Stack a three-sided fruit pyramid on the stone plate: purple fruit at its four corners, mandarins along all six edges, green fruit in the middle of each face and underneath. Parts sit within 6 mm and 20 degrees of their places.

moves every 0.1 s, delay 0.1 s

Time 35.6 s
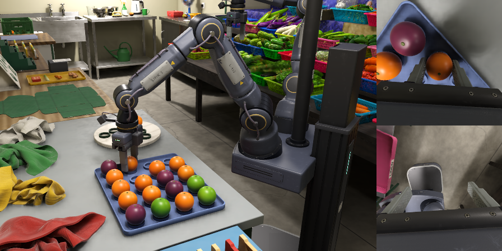C522 R553568681500600500558500581110e626527657 L452642514500600500539500592048e512537531

hold
L501497500
L501493500
L501487502
L501481506
L501474518500501500500
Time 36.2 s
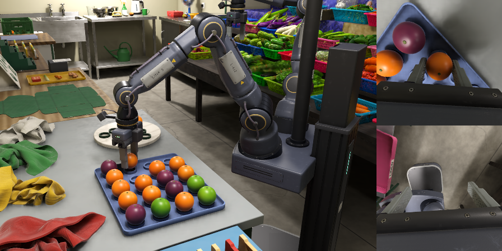C522 R553568681500600500558500581110e626527657 L452638515500600500539500592048e515535531

L501470531500502500500
L501474543500503500500
L501479552500504500500
L501483554500504500500
L501484555500503500500
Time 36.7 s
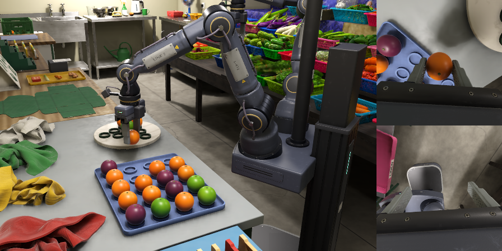C522 R553568681500600500558500581110e626527657 L452625537500600500544500590048e522531534

L500484556500503500500
L500486554500504500500
L501487556501504500500
L501490555501503500500e494502522
L501497554500503500500
